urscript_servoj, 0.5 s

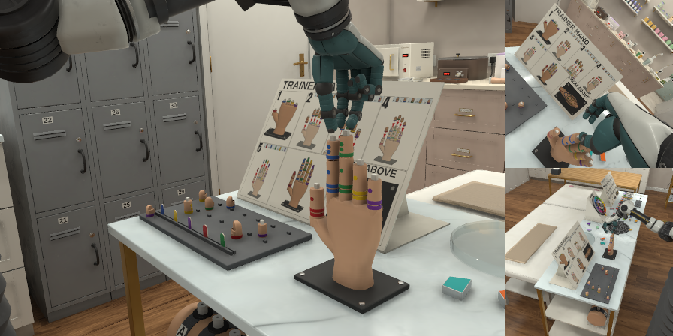R joints 31 43 73 54 -74 -26, 536 -513 231, 0 0 -100, 97 25 0, 24, tips 15 27 124, 24 67 125, 6 66 126, -10 40 66, -21 39 60. Torso joints 453. Base. Camera 44 -962 331, 58 78 -24, 79 -61 -5
servoj([0.5406, 0.7560, 1.2716, 0.9451, -1.2975, -0.4589])
rq_move(191)
set_thumb([0.015, 0.027, 0.124])
set_index([0.024, 0.067, 0.125])
set_middle([0.006, 0.066, 0.126])
set_ring([-0.010, 0.040, 0.066])
set_little([-0.021, 0.039, 0.060])
set_torso([0.453])
set_base([0.000, 0.000, 0.0000])

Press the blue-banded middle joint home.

servoj([0.5347, 0.7382, 1.2333, 0.9383, -1.2644, -0.4888])
rq_move(190)
set_thumb([0.015, 0.028, 0.124])
set_middle([0.006, 0.067, 0.125])
set_little([-0.021, 0.039, 0.059])
set_base([0.000, 0.000, 0.0002])
